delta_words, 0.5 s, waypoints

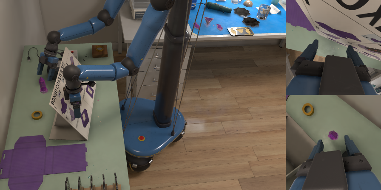R -472 1185 1261, -28 86 -43, -83 1 56, 70. L -249 1123 980, 0 100 0, -27 0 96, 94. Base. Camera 1288, 5 72 69, 100 -6 0

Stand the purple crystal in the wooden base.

R left 19 down 53 near 29 ccw 1 tipleft 1 L right 0
